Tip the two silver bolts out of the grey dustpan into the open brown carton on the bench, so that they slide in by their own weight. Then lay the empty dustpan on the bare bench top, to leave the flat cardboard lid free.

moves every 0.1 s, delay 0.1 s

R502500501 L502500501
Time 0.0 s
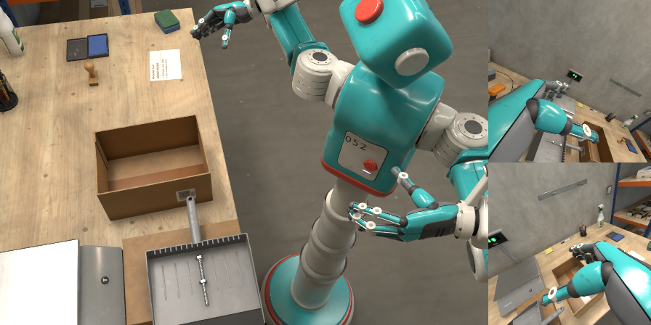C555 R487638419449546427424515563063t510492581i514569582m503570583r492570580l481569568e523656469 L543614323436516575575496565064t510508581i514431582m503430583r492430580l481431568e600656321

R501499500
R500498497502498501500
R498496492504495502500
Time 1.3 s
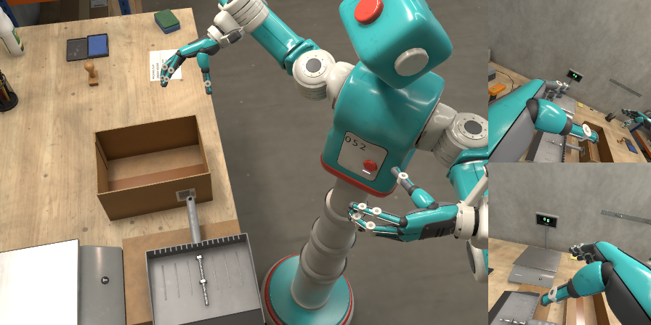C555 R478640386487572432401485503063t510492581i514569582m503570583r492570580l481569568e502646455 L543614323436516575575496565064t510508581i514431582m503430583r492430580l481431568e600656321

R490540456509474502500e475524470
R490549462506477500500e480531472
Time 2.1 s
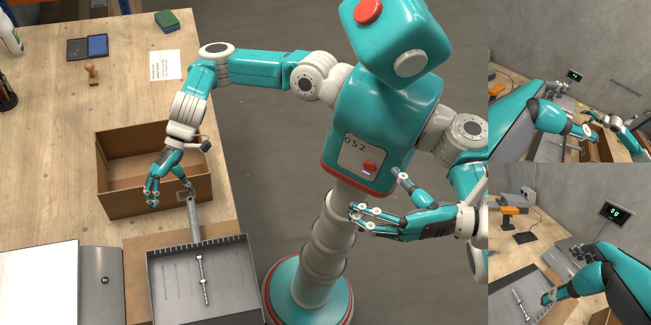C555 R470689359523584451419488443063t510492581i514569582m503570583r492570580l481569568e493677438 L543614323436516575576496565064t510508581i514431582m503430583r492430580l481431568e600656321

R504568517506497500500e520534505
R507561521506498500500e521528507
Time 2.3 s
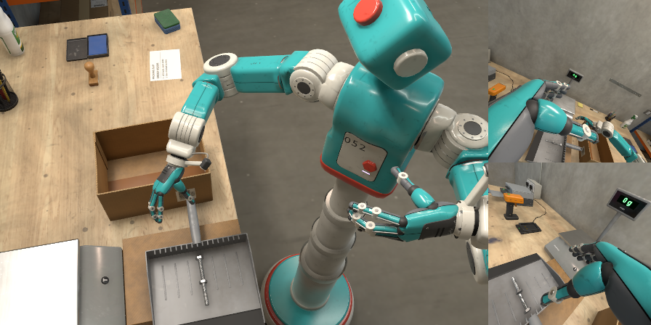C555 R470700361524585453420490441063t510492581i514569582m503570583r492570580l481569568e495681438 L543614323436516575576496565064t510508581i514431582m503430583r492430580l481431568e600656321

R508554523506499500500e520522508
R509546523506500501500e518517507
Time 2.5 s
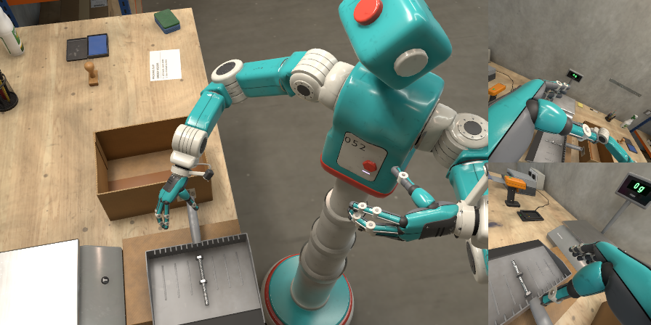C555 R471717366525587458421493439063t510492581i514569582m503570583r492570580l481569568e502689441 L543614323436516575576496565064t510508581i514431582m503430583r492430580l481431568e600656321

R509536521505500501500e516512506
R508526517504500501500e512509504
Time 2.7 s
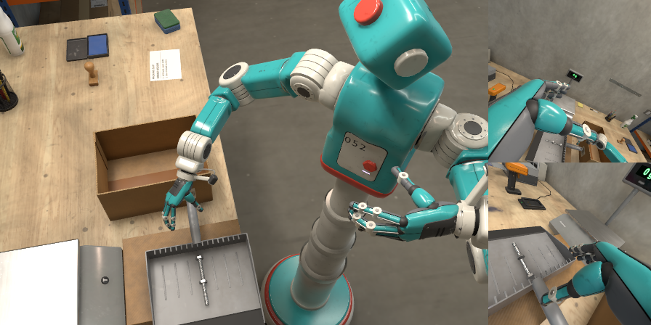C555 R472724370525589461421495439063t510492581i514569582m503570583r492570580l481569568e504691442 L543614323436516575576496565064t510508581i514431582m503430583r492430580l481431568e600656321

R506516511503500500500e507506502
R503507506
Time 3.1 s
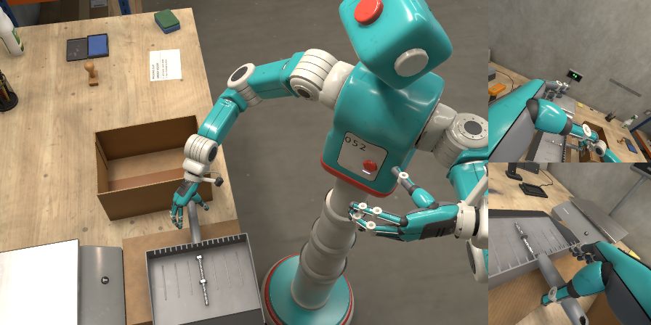C555 R474733375524590465421497438063t510492581i514569582m503570583r492570580l481569568e508693444 L543614323436516575575496565064t510508581i514431582m503430583r492430580l481431568e600656321

hold
hold
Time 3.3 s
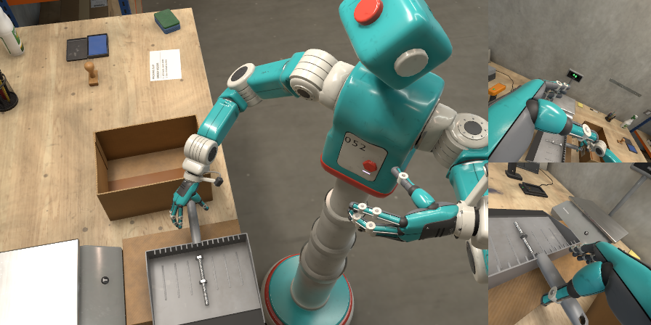C555 R474733375524590465421497438063t510492581i514569582m503570583r492570580l481569568e508693444 L543614323436516575576496565064t510508581i514431582m503430583r492430580l481431568e600656321

hold
R502499501
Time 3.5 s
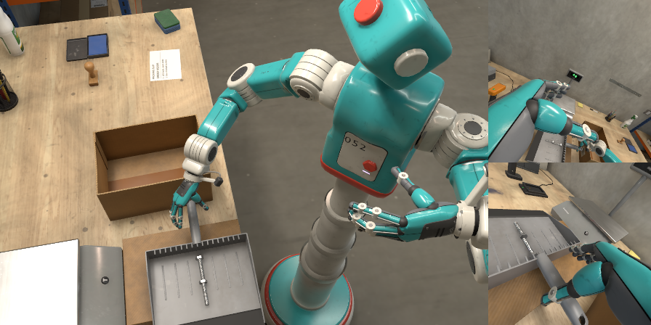C555 R474733375524590465421497438063t510492581i514569582m503570583r492570580l481569568e507693444 L543614323436516575576496565064t510508581i514431582m503430583r492430580l481431568e600656321

R503498501
hold
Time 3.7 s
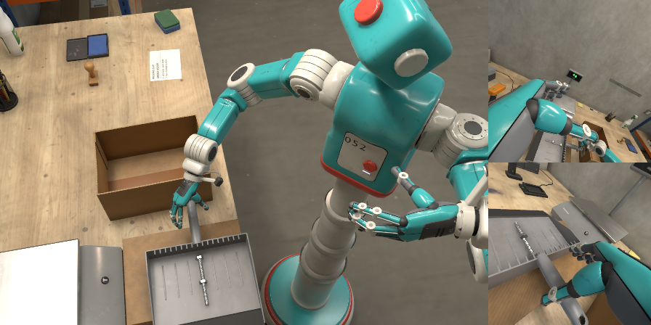C555 R474732375524590465421497438063t510492581i514569582m503570583r492570580l481569568e508693444 L543614323436516575576496565064t510508581i514431582m503430583r492430580l481431568e600656321

hold
hold
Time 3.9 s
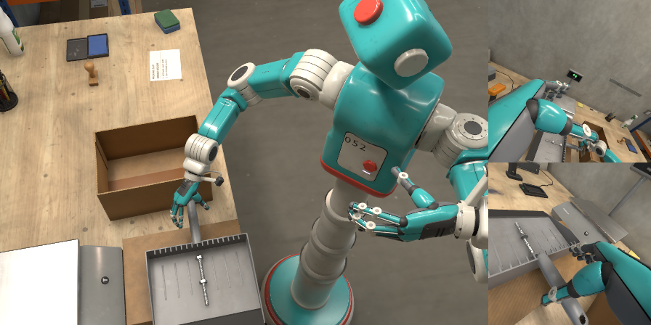C555 R475732375524590465421497438063t510492581i514569582m503570583r492570580l481569568e508693445 L543614323436516575576496565064t510508581i514431582m503430583r492430580l481431568e600656321

R503509497500501501500t500505501i500495501m500495500r500495500l500496502
R505518493
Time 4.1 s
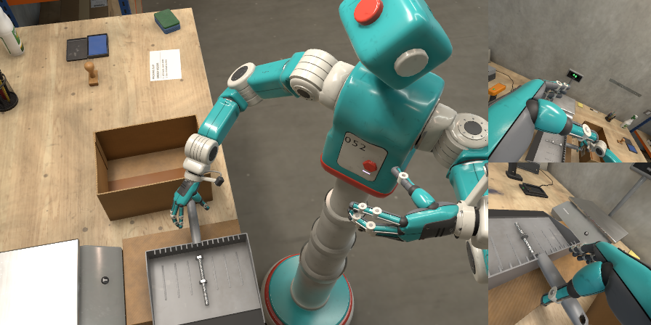C555 R475733375524590465421497439063t510492581i514569582m503570583r492570580l481569568e508694444 L543614323436516575575496565064t510508581i514431582m503430583r492430580l481431568e600656321

R505524493t500506500i500494500m500495500r500495500
R504527495t500505500i500496500m500495500r500495500
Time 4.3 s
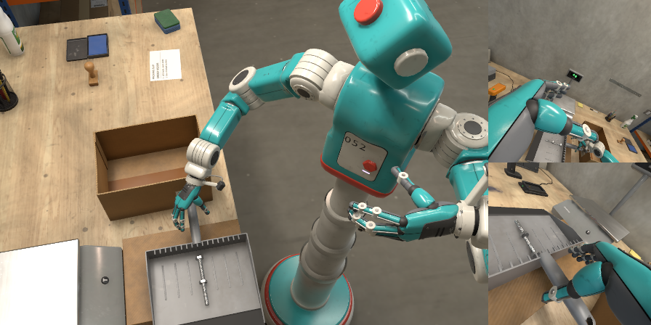C555 R475736374523591465421497439060t510496582i514565583m503566583r492566580l481566569e509696443 L543614323436516575575496565064t510508581i514431582m503430583r492430580l481431568e600656321

R503525498t500511501i500495501m500497500l500497501
R502519500t500501500i500499500m500497500
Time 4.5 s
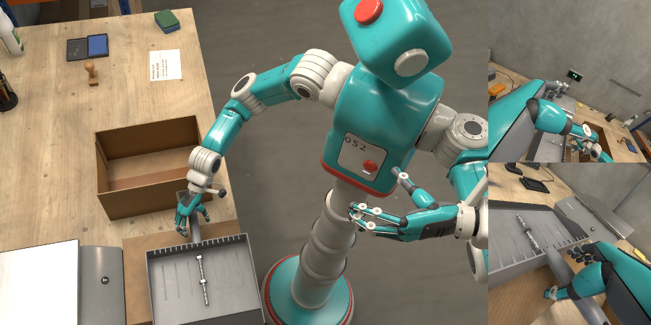C555 R476742372523591465421497439054t510499582i514562583m503564583r492564580l481565570e510698440 L543614323436516575575496565064t510508581i514431582m503430583r492430580l481431568e600656321

R502513501m500499500l500498501
R502508501
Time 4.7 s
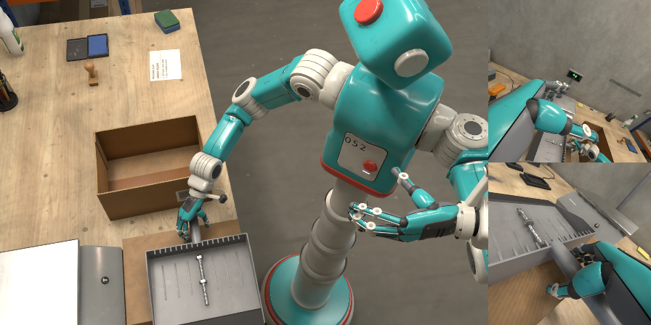C555 R476747372523591465421497439047t510504583i514560584m503562583r492562580l481563570e510699438 L543614323436516575576496565064t510508581i514431582m503430583r492430580l481431568e600656321

R501504500
hold
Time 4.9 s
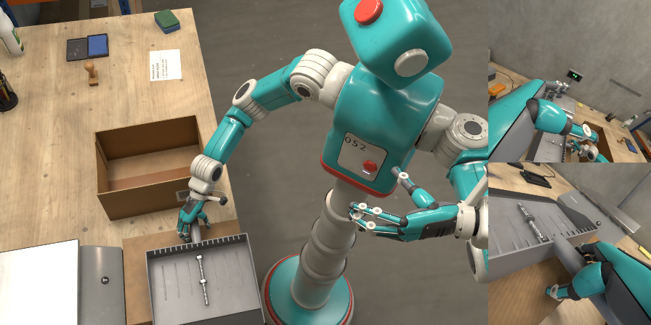C555 R476749372523591465421497439051t510501582i514561583m503562583r492562580l481562571e511700437 L543614323436516575576496565064t510508581i514431582m503430583r492430580l481431568e600656321

hold
hold
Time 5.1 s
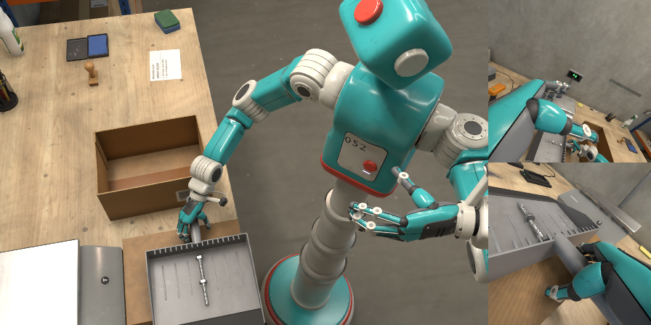C555 R476749372523591465421497439051t510500582i514561583m503562583r492562580l481562571e511700437 L543614323436516575575496565064t510508581i514431582m503430583r492430580l481431568e600656321

Rt501510500i500491500m500490500r500490500l500494501
Rt502520500i500485500m500488501r499486501l498486503
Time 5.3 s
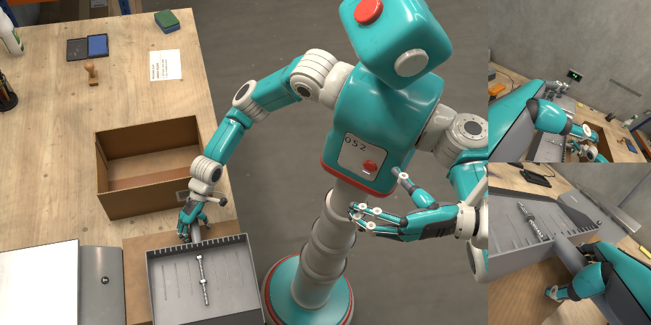C555 R476749372523591465421497439051t510500582i514561583m503561583r492561580l481562571e511700437 L543614323436516575576496565064t510508581i514431582m503430583r492430580l481431568e600656321

Rt503527499i501490501m500485498r499483498l498484503
Rt502520499i501492501m500484495r500484496l500484501
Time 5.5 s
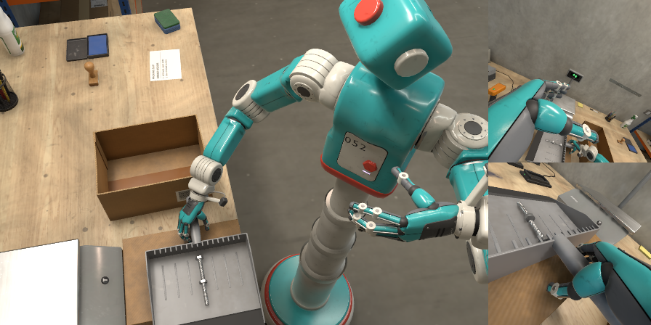C555 R476749372523591465421497439030t511512583i514551583m503552583r491551581l480554573e511700437 L543614323436516575576496565064t510508581i514431582m503430583r492430580l481431568e600656321

Ri501492501m500484494r501484494l503485499
Rt500506499m501486492r502486493l505486497
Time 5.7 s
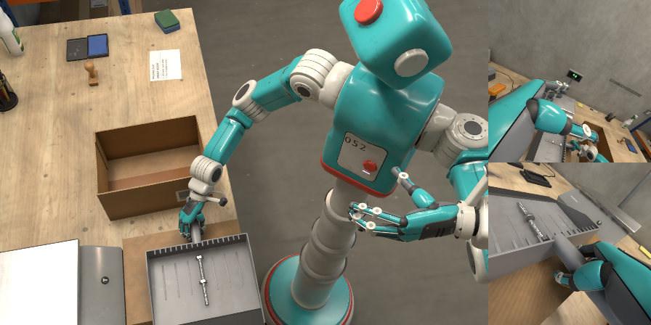C555 R476749372523591465421497439012t513525582i515550584m503543580r491541578l480544574e511700437 L543614323436516575576496565064t510508581i514431582m503430583r492430580l481431568e600656321

Rt500507498i501492500m501487492r502487492l504489496
Rt499511497i500490500m501489493r502488490l503493497
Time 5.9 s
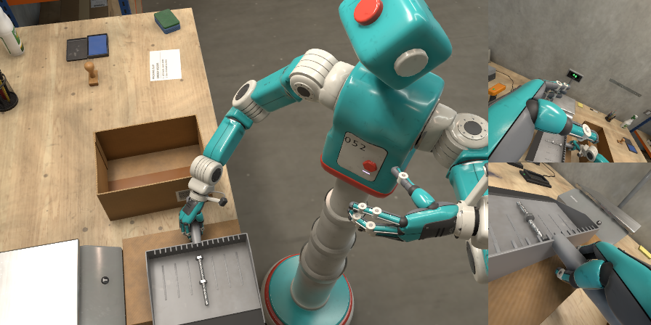C555 R476749372523591465421497439007t513525582i515550585m503534576r492532574l483535572e511700437 L543614323436516575576496565064t510508581i514431582m503430583r492430580l481431568e600656321

Rt499514495m500491494r501490490l502496497
Rt499516493m501490492r501493491l502497497
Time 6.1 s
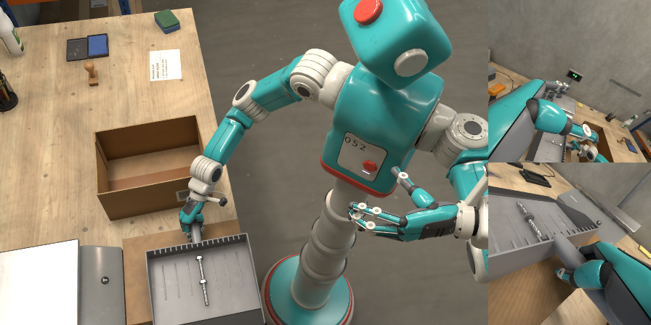C555 R476749372523591465421497439005t513525582i516551585m503529573r493527570l484531570e511700437 L543614323436516575576496565064t510508581i514431582m503430583r492430580l481431568e600656321

Rt498519491i500487499m500490490r500496492
Rt498521490m500491489r500498494l501498497
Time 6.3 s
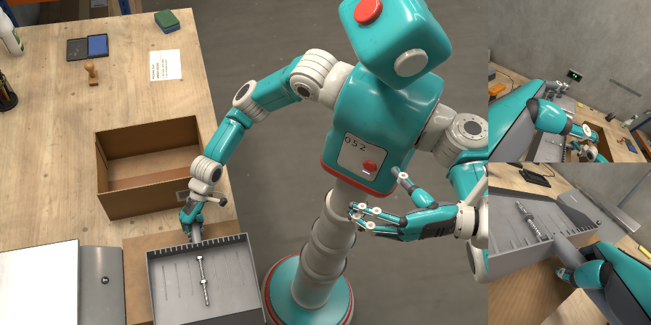C555 R476749372523591465420497439004t513525582i516553585m503527571r494521564l485529568e511700437 L543614323436516575576496565064t510508581i514431582m503430583r492430580l481431568e600656321

R502497501
R502491501t495503499m500499500r500500494l501498496
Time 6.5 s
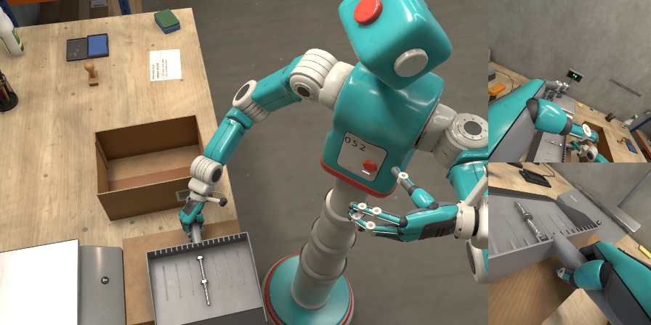C555 R476749372523591465421497439002t513526582i516551585m504525569r494521560l486527566e511700437 L543614323436516575576496565064t510508581i514431582m503430583r492430580l481431568e600656321

R501483502r501499494l501498496
R500472503500500501500i500490499m500499502r501499493l501498496
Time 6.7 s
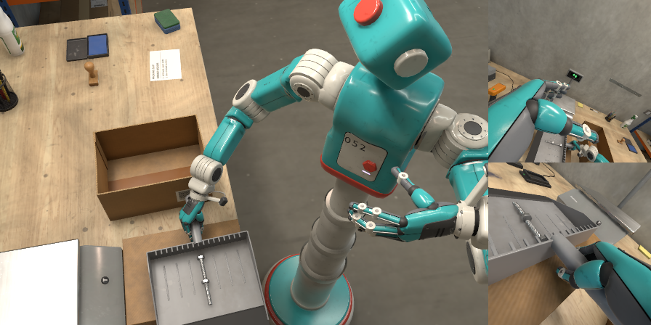C555 R476748372523591465421497439003t512525582i516551585m504525569r494521559l486527565e511700438 L543614323436516575576496565064t510508581i514431582m503430583r492430580l481431568e600656321

R499464506t498508498i500494499m500498499r502498492l502498496
R497457513498501501500t499509498m500497497r502498491
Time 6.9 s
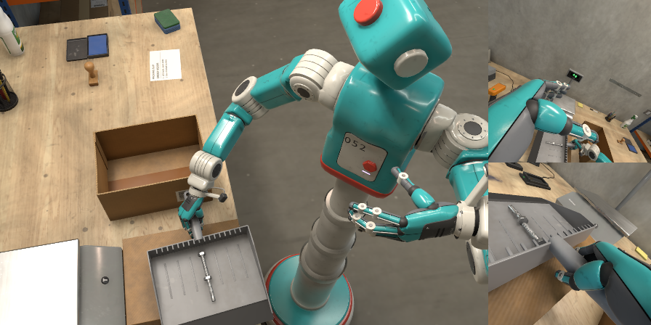C555 R476741373522591466421497439005t511522583i516548585m503526572r494521559l486525562e510697442 L543614323436516575576496565064t510508581i514431582m503430583r492430580l481431568e600656321

R495452521497502502500t499508498i500495500m500496495
R493454529498503503500
